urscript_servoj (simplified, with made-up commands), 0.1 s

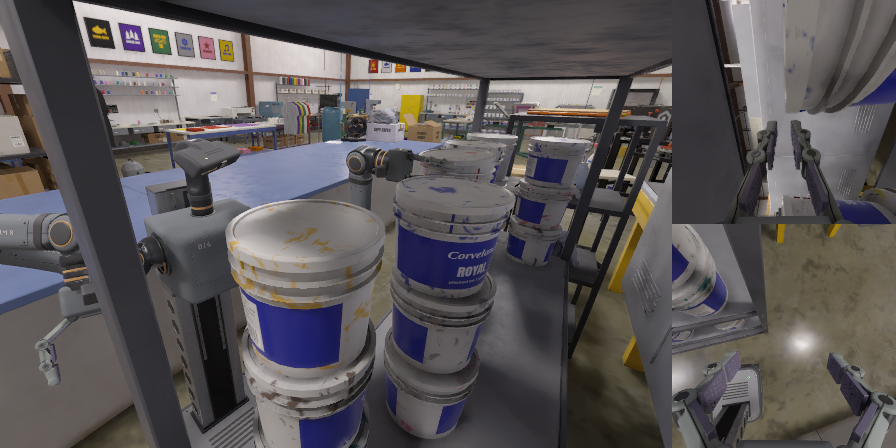R joints 31 121 135 109 -79 -136, 386 -330 1135, 43 -16 -89, -11 -99 12, 106. L joints 68 24 108 13 -86 -81, 616 350 1395, 98 18 -1, 0 -1 -100, 18. Torso joints 632. Camera 922 -334 1557, -64 66 -39, 72 70 1
right: servoj([0.5404, 2.1100, 2.3528, 1.9097, -1.3718, -2.3754])
right: rq_move(0)
left: servoj([1.1873, 0.4253, 1.8906, 0.2182, -1.5083, -1.4219])
left: rq_move(212)
set_torso([0.632])

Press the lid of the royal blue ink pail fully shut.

right: servoj([0.5394, 2.1120, 2.3535, 1.9099, -1.3700, -2.3749])
left: servoj([1.1925, 0.3770, 1.8873, 0.1751, -1.5138, -1.4367])
